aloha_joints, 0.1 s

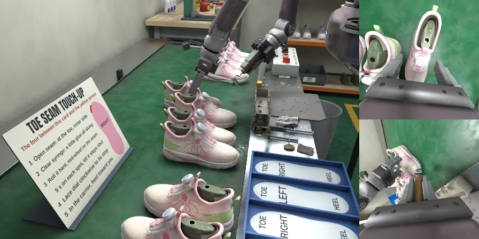R joints 25 29 77 71 -79 -50 -85, 413 -170 124, 48 60 -64, -41 -48 -77, 22. L joints -27 62 33 52 -41 22 -103, 561 -2 82, 35 10 -93, 23 -97 -2, 83. Torso joints 852. Base. Camera 149 1017 512, 38 -81 -46, -91 -42 0
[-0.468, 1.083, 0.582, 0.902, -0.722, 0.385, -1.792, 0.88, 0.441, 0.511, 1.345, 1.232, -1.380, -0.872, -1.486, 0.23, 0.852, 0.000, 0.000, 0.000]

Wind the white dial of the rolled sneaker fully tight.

[-0.539, 0.829, 0.974, 0.774, -1.209, 0.417, -1.260, 0.88, 0.583, 0.580, 1.273, 1.200, -1.550, -0.907, -1.452, 0.13, 0.852, 0.000, 0.000, 0.001]
